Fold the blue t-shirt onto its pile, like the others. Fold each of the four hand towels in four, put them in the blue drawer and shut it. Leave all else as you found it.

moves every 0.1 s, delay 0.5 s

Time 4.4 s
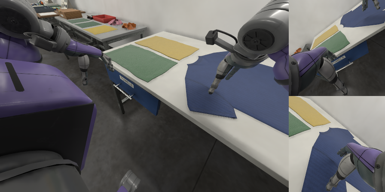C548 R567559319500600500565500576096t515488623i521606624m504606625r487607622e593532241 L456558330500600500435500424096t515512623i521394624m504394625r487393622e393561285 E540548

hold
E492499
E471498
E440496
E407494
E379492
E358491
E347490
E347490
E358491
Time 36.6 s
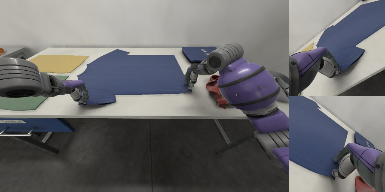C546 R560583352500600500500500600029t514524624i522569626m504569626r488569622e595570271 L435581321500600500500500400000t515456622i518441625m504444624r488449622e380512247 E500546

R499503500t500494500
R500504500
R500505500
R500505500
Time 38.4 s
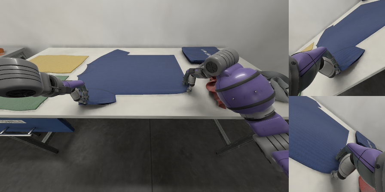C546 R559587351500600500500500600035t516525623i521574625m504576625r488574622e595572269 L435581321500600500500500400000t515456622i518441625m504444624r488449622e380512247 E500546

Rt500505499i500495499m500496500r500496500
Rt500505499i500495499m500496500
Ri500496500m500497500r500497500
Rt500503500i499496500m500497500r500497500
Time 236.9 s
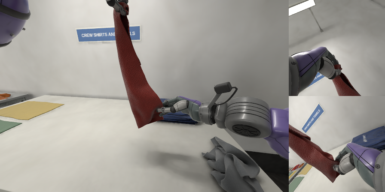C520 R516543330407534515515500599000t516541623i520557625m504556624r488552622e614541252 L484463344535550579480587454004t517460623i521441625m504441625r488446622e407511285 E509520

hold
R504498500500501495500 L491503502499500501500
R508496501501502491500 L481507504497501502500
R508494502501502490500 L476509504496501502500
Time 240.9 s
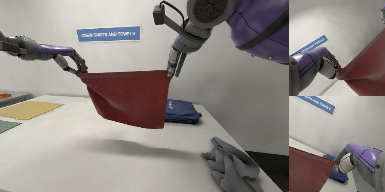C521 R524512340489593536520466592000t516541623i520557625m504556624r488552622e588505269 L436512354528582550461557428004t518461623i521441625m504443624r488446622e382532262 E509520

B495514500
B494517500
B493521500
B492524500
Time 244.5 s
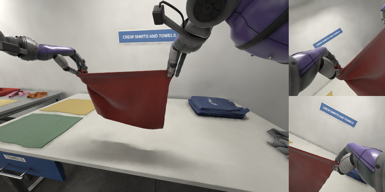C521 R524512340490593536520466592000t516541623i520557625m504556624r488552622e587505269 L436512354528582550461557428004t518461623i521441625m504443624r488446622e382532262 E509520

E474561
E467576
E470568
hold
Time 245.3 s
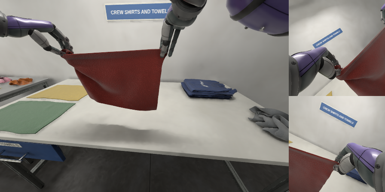C534 R512506343486593535511466594000t516541623i520557625m504556624r488552622e583500279 L423507348523582553468557424004t518461623i521441625m504443624r488446622e379527251 E503534

hold
hold
hold
R510503515501500500500 L509502515500499500500
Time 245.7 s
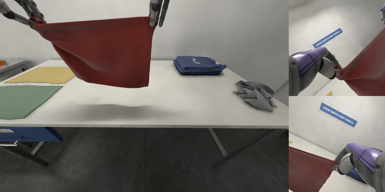C540 R507504344484593534506466594000t516541623i520557625m504556624r488552622e580497284 L418505345520582554472557423004t518461623i521441625m504443624r488446622e378525246 E500540

R519506530502500499500 L519505530
R524509538502500499500 L524508538
R524509538503501499500 L524508537500498501500
R523507536503501499500 L523507536
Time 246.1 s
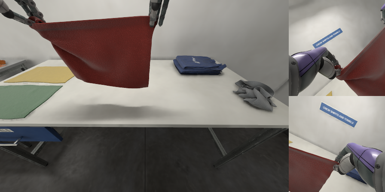C540 R507504344484593534506466594000t516541623i520557625m504556624r488552622e580497284 L417505345520582554472557423004t518461623i521441625m504443624r488446622e378525246 E500540

R523507536503500499500e504507501 L523506536501498500500
R524508537503500499500 L523507538501498500500e520495530
R524508537503500499500 L523507537
R523508537503500499500 L523506536500498500500
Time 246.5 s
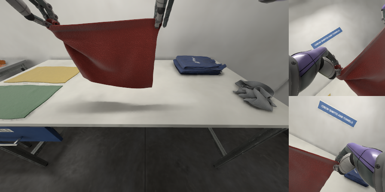C540 R513506354486592536506465593000t516541623i520557625m504556624r488552622e582501285 L424507355520582553473557423004t517461623i521441625m504443624r488446622e382524255 E500540

R523507537504500499500 L523507537500498500500
R523507537504501499500 L523507537501498501500
R523507536503501499500 L523507536501498501500
R523508536503500499500 L523506536
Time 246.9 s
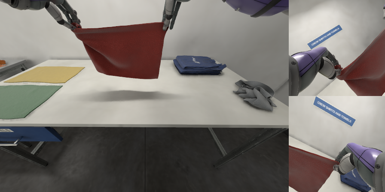C540 R524510372488591539505461592000t516541623i520557625m504556624r488552622e583506286 L435510372518582554475557422004t517461623i521441625m504443624r488446622e393522271 E500540

R523508537503500499500 L523506536501498500500
R524508538504500499500 L524506538
R522508535504501499500 L522508535501498501500
R514514519 L514513518
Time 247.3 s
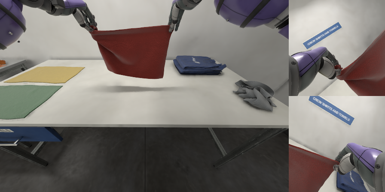C540 R533513387490590543505458590000t516541622i520557625m504556624r488552622e579510290 L445514388517582554476557421004t517461623i521441625m504443624r488446622e406521283 E500540

R506519502 L505518501e494508499
R502522493e524511495 L499522493e480512493
R500523492 L500523492
R500523493 L500523492
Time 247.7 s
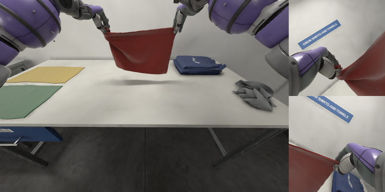C540 R543517403492589545504455589000t516541622i520557625m504556624r488552622e569512294 L454517403516582554478557421004t517461623i521441625m504443624r488446622e424519293 E500540

R501523492 L500523491
R501521486 L499522485
R501520479 L499519480
R500518477 L500518477
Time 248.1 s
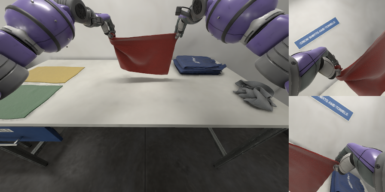C540 R545525404493588547504453588000t516541622i520557625m504556624r488552622e576517293 L457525404515582555478557421004t517461623i521441625m504443624r488446622e420524292 E500540

R500518477 L500518476
R500518477e520506489 L500519477
R500519476 L499519476e481510485
R501518477 L500518476e482508484
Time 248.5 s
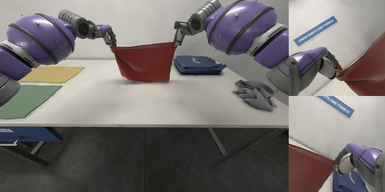C540 R545534399493588547505453588000t516541622i520557625m504556624r488552622e585522289 L457534399515582556478557421004t517461623i521441625m504443624r488446622e412530288 E500540

R501518477 L500518477
R500519477 L500519477
R500520477 L500519477
R500519477501500499500 L500519478
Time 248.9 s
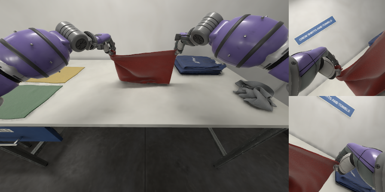C540 R545542389493588548505453588000t516541622i520557625m504556624r488552622e594525284 L457542389515582556478557421004t517461623i521441625m504443624r488446622e403535282 E500540

R500519478502500498500 L500519479
R500519479503500498500 L499518479
R500519479503500497500 L500518479
R500519479503500497500 L500519479
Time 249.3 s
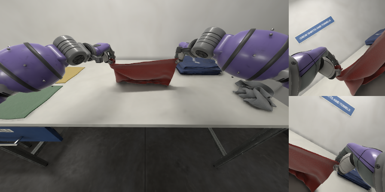C540 R545550379492588547505453588000t516541622i520557625m504556624r488552622e601530279 L457550379515582556478558421004t517461623i521441625m504443624r488446622e397540275 E500540

R500520479503500498500 L500520479
R500519479503500498500e508507490 L500519479
R500519478502500498500 L500519479
R500519479503500498500 L499519479e492504486
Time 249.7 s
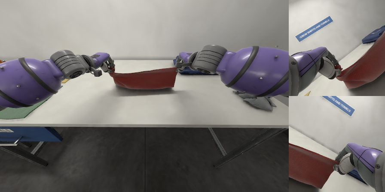C540 R545558370495586551504449586000t516541622i520557625m504556624r488552622e606535275 L457558370515582556478557421004t517461623i521441625m504443624r488446622e392545269 E500540

R500520479503500498500 L500519479e492504486
R500516482503500498500 L500516482500499500500e494506488
R500514484503500499500 L500514484500498500500e496505491
R500513486503500500500i500488496 L500512487499498500500
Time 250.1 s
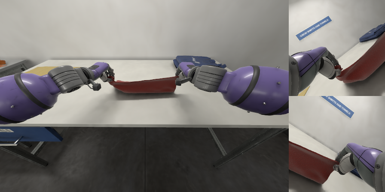C540 R545566361498584555502445584000t516541622i520557625m504556624r488552622e609539270 L457566361515582555478557421004t517461623i521441625m504443624r488446622e388548263 E500540

R500513486503500500500 L500513487499498500500
R500514486503500500500 L500513486500497500500
R500514485503500500500m500498499 L500513485
R500513485503500500500t500511496r500499500 L500513486500498500500
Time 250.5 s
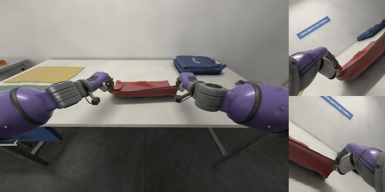C540 R545573353500581558500442581000t516541622i520557625m504556624r488552622e611542267 L457573353515582556479558421004t517461623i521441625m504443624r488446622e386550259 E500540

R500513486503500500500 L500513486500497500500
R500513486503500500500 L500513486
R500512487503500500500 L500511487499498500500
R500508492e501502497 L500508492
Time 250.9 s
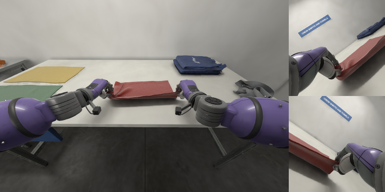C540 R545579347500578563500437578000t516541622i521557626m504556624r488552622e613547263 L457579347513582556482558420004t517461623i521441625m504443624r488446622e385553255 E500540

hold
L500502500
hold
hold
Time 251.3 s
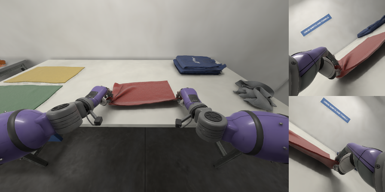C540 R545583341500575566500434575000t516541623i521557626m504555624r488551622e614550261 L457583341511582557485558420004t517461623i521441625m504442624r488446622e384555252 E500540

hold
R500500498 L500501500498500501500
R501500497t500510496i499489496 L499500501497500501500t500485494
R501500497t500506498i499492497m500499500r500502500 L499499501497500500500t500489496i500508497m500504499r500499500
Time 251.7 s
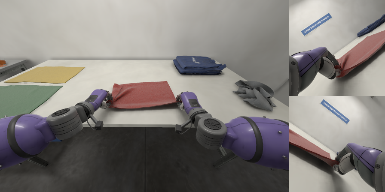C540 R545586339500574567500433574000t516541623i521557626m504555624r488551622e614551260 L457585339510582557486557419005t517461623i521441625m504442624r488446622e384555252 E500540

R501500497t499498501i499498499m500502501r500506500 L499499501496500500500t499499499i500502499m500499500r500495500
R501500497t499493501i500502499m500504501r500508500 L499500501496500501500t498506501i500497500m500497501r500492500
R502499497t499492502i500503500m500504501r500508500 L499499501496500501500t498506501i500497501m500496501
R502499497t499491502i500505500m500505501r500506500 L499499501496500501500t498509501i500494501m500494501r500493500
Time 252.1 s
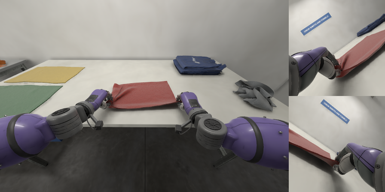C540 R545586339500574567500433574000t516541623i521557626m504555624r488551622e614551260 L457585339510583555485556418005t517462623i521441625m504442624r488446622e384555252 E500540

R500500496t500495501r500504500 L499498501497500500500r500497500
R500500496t500496500i500504500m500504500r500504500 L500498501497500500500t499507500i500495500m501493500r500495500
R500500497t500499500i500501500m500501500r500502500 L499498501497500501500t500501500i500499500m500498500r500498500
R501499497t500497500i500503500m500503500r500504500 L499498501497500501500t500504500i500496500m500496500r500494500
